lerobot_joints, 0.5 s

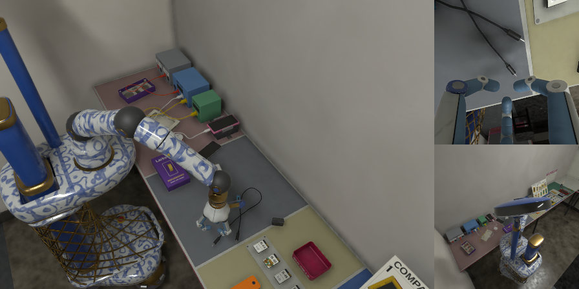R joints 67 53 14 73 -19 57 89, 337 -497 76, -8 -3 -100, -72 -69 8, 27, tips 0 -21 133, 18 10 132, -19 11 133. Torso joints 550. Base. Camera 26 -1039 1180, 35 59 -73, 86 -51 0
{"j1.pos": 66.7, "j2.pos": 53.0, "j3.pos": 13.8, "j4.pos": 73.5, "j5.pos": -19.3, "j6.pos": 57.0, "j7.pos": 88.8, "grip.pos": 19, "thumb_x.pos": 0.0, "thumb_y.pos": -21.4, "thumb_z.pos": 132.7, "index_x.pos": 18.4, "index_y.pos": 10.4, "index_z.pos": 132.4, "middle_x.pos": -18.6, "middle_y.pos": 11.0, "middle_z.pos": 132.9, "t1.pos": 550.4, "forward.pos": 0.0, "left.pos": 0.0, "turn_left.pos": 0.0}

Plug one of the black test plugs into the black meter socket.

{"j1.pos": 66.9, "j2.pos": 56.5, "j3.pos": 12.9, "j4.pos": 69.2, "j5.pos": -19.4, "j6.pos": 57.3, "j7.pos": 87.9, "grip.pos": 19, "thumb_x.pos": 0.0, "thumb_y.pos": -22.1, "thumb_z.pos": 132.5, "index_x.pos": 18.4, "index_y.pos": 10.3, "index_z.pos": 132.4, "middle_x.pos": -18.5, "middle_y.pos": 10.9, "middle_z.pos": 132.9, "t1.pos": 550.4, "forward.pos": 0.1, "left.pos": 0.0, "turn_left.pos": 0.0}
